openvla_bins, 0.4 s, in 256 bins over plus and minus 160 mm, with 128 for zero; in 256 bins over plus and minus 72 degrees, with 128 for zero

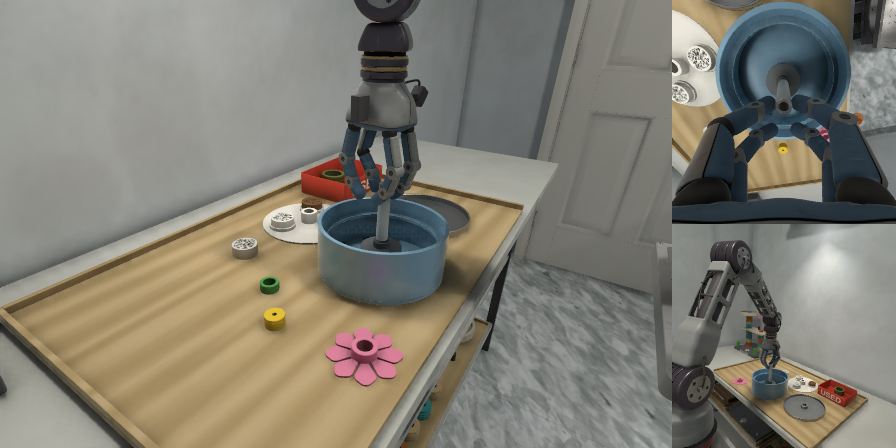R 59 -50 577, -1 90 44, 70 32 -64, 16, tips 18 -16 147, 18 16 147, -18 15 147, -18 -15 147. Base. Camera 362, 1 -90 -44

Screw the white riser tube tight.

128 128 128 128 126 127 0 128 133 126 128 119 124 128 120 125 128 136 125 128 128 128
